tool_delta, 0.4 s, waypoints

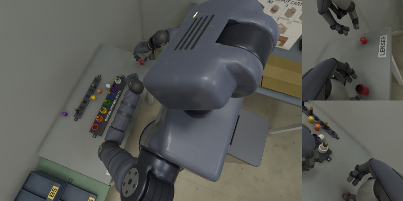R -54 788 551, 0 100 0, -96 0 27, 22, tips 15 29 124, 24 65 126, 6 65 125, -10 40 66, -21 39 59. L -87 850 407, 0 100 0, 33 0 -94, 36, tips 15 -22 124, 24 -72 125, 6 -73 126, -10 -40 66, -21 -39 60. Base. Camera 1777, 0 94 34, 100 0 0

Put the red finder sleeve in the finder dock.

R500500500500500500501t500500500i500501500m500500500r500500499l501499500 L500500531500500500501t500500500i500501500m500499500r500500500l500500500
